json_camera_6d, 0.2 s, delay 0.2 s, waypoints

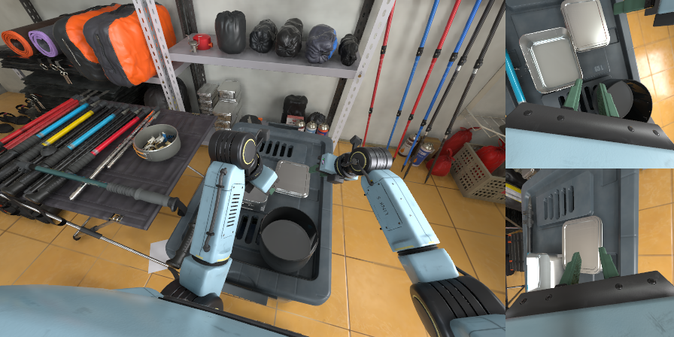R 219 11 679, -29 14 95, 93 29 24, 34. L 34 49 553, 34 41 85, 72 47 -51, 29. Camera 1049, 0 -67 -74
{"right": {"position": [0.219, 0.011, 0.679], "rotation": [0.243, -0.946, 0.212, 0.926, 0.292, 0.240], "gripper": 0.034}, "left": {"position": [0.034, 0.049, 0.553], "rotation": [0.606, -0.783, 0.138, 0.720, 0.467, -0.514], "gripper": 0.029}}

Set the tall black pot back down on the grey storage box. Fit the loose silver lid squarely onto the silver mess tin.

{"right": {"position": [0.212, 0.031, 0.706], "rotation": [0.239, -0.947, 0.214, 0.926, 0.288, 0.244], "gripper": 0.033}, "left": {"position": [0.043, 0.000, 0.609], "rotation": [0.562, -0.810, 0.165, 0.769, 0.439, -0.464], "gripper": 0.000}}
